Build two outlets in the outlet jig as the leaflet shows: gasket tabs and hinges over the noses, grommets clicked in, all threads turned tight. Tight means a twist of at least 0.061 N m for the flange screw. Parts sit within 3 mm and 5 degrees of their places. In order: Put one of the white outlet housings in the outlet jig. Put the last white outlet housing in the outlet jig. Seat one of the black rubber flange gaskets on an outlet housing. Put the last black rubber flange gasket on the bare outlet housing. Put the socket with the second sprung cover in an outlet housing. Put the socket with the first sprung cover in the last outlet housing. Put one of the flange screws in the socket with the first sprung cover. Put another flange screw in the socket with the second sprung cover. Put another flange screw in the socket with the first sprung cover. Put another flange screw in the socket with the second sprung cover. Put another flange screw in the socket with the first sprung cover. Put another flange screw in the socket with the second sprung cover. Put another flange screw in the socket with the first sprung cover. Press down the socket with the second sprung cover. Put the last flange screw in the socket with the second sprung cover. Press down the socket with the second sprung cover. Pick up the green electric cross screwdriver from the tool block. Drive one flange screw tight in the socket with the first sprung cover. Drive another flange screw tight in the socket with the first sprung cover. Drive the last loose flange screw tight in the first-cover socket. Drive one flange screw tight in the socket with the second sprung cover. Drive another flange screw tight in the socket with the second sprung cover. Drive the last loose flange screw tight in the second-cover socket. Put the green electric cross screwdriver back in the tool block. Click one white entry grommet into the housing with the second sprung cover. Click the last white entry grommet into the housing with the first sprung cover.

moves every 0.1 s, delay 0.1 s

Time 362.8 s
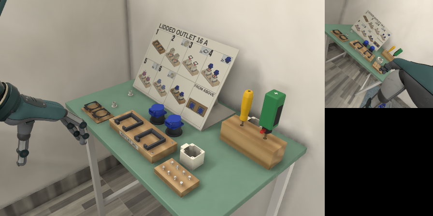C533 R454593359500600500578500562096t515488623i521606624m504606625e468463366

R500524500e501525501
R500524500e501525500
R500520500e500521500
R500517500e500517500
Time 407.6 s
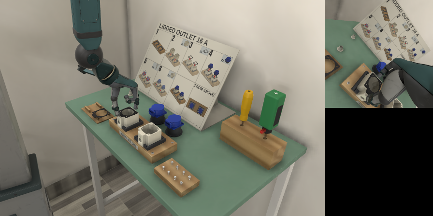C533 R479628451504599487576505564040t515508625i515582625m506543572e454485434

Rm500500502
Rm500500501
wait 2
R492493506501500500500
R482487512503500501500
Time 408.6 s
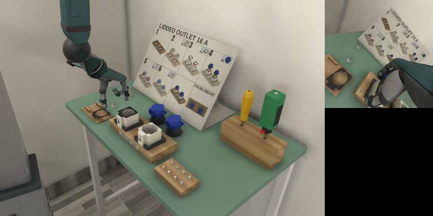C533 R466624459501600496577502564046t515505625i515589625m506543574e448483442

R468520523507500504500
R479527516505500502500
R489529509
R496525504
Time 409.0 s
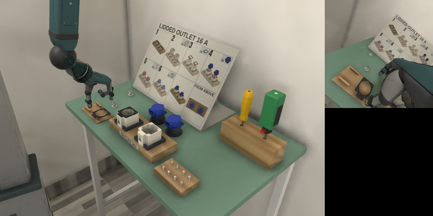C533 R452632469496600506577500564046t515505625i515589625m506543574e443493453

R499514501500500500500
hold
hold
R499505500
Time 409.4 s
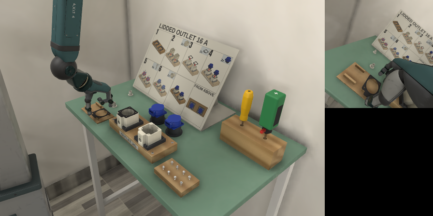C533 R451639470495600506577500564046t515505625i515589625m506543574e444500455

R499511500
R500512500
R500510501500500500500
R500506500
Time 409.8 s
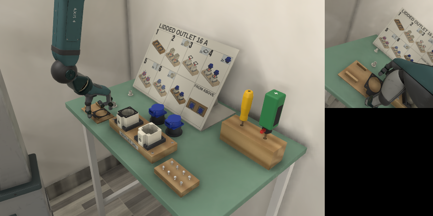C533 R451643470495600506577500564046t515505625i515589625m506543574e444504456

hold
hold
Rt500504500i500495500
hold
Rt500504500
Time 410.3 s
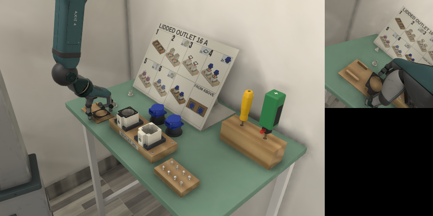C533 R451644470495600506577500564045t515505625i515588625m506543574e444505456

Rt500504500i500495500
hold
Rt500503500
Rt500499500i500499500
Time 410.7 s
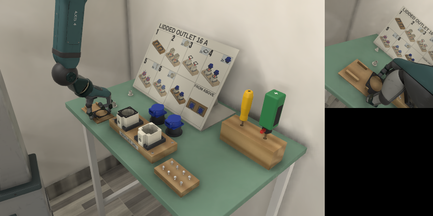C533 R451644470495600506577500564038t515510625i515582626m506543574e444505456

Rt500499500m500500499
hold
Rt500501500i500499500
Rm500500499
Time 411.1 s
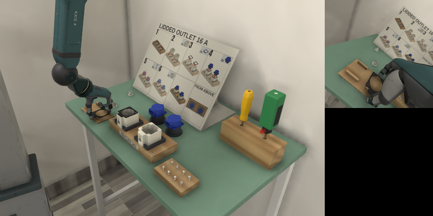C533 R451644470495600506577500564038t515509625i515582626m506543573e444505456

R500499500
R501492502
R504483505
R512479513499500501500
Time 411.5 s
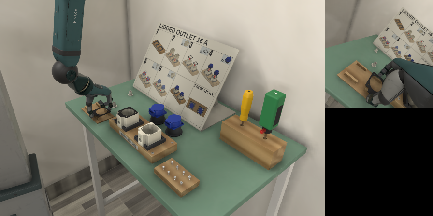C533 R451642471495600506577500564038t515510625i515581626m506543573e444504456

R519477521i500499500
R522476524499500502500
R522477525498500502500
R520480522
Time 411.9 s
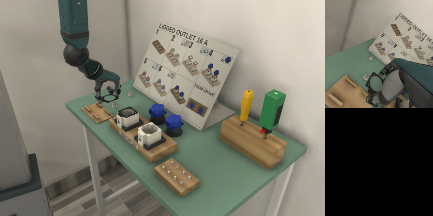C533 R459632480493600505577503564038t515510625i515581626m506543573e442492454

R517483519499500501500i500499500
R514486515
R510490511
R505495505t500501500
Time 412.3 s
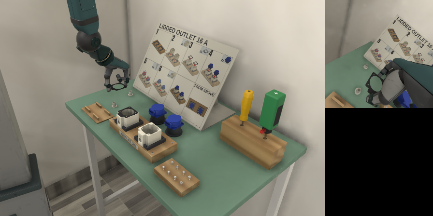C533 R466625488491600503576504564037t515510625i515581626m506543573e440485452

hold
R500499500500500500500i500499500
hold
Rt500501500
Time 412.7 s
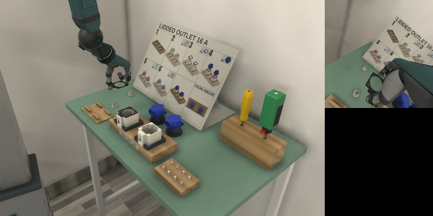C533 R467624488491600503576505564037t515510625i515581626m506543573e439484452

B493500500
Ri500499500 B482500500
B470500500
Rt500501500 B459500500
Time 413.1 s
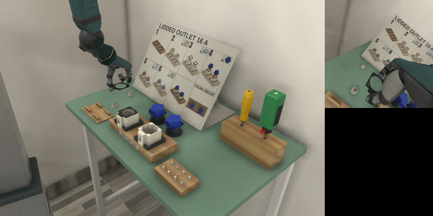C533 R469624484491600503576505564037t515510625i515580626m506543573e441484449

Ri500499500 B450500500
R500500500 B443500499
Rt500502500 B439500499
Ri500499500 B436500500
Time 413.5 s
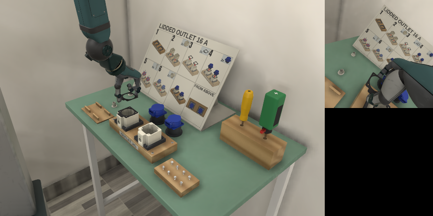C533 R480624464491600503576505564036t515510625i515580626m506543573e451484430

B437500500
Ri500498500 B441500500
B448500500
B456500500
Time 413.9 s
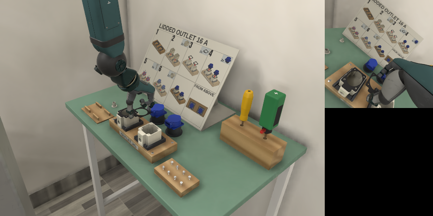C533 R492624439491600503576505564035t515511625i515579626m506543573e463485406

Rt500502500 B465500500
B477500500
B489500500
R500500502499500500500i500498500
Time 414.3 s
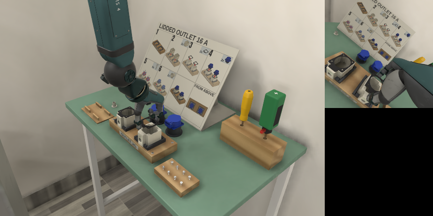C533 R498624427491600504576504564034t515512625i515579626m506543573e470485392

hold
R500500500
hold
hold
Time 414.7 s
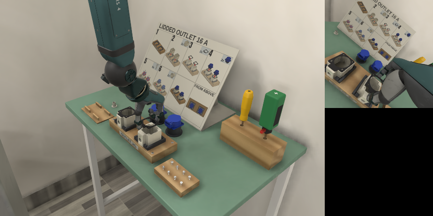C533 R498624428491600503576505564033t515512625i515578626m506543573e470484391

hold
R500505501498500502500
R501509500496500504500
R501507500497500503500
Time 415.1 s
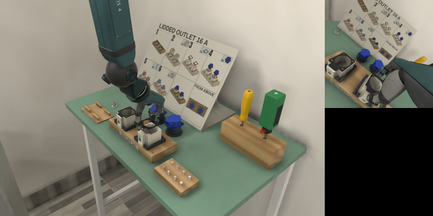C533 R498626428489599501576508564033t515512625i515578626m506543573e471485391

hold
hold
hold
hold
